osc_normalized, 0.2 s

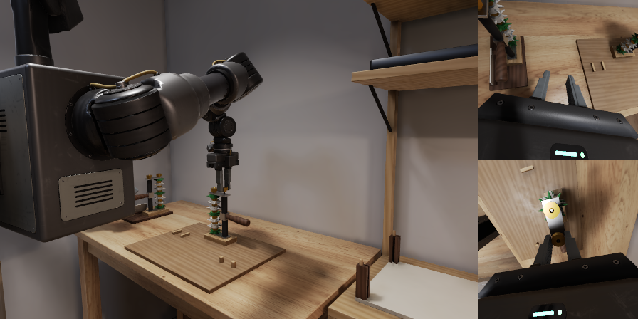R 597 -59 208, 0 0 -100, 98 -17 0, 25. L 540 347 170, 61 -35 -71, -50 -87 0, 33. Base. Camera -258 -667 418, 84 53 -11, 53 -84 -2

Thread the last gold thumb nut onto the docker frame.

[-0.001, -0.002, -0.029, 0.000, 0.000, 0.000, 0.71, 0.000, 0.000, 0.000, 0.000, 0.000, 0.000, 0.40, 0.000, 0.000, 0.000]
